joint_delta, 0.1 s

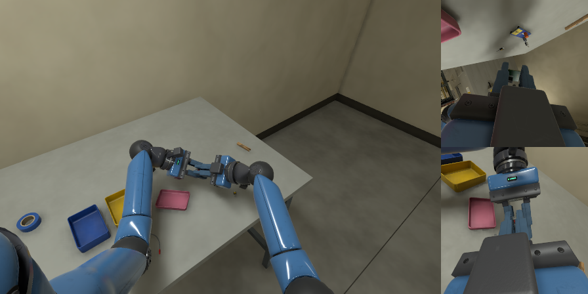R joints -29 38 64 57 -61 -95, 609 267 122, 14 92 -37, 86 7 50, 9. L joints 25 30 75 61 -99 68, 638 263 84, 34 -79 -51, 87 5 50, 24. Torso joints 628. Camera 110 26 711, 71 24 -66, 31 -95 0

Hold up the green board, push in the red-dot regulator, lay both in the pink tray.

R499498501496503507491 L500500501500500500476
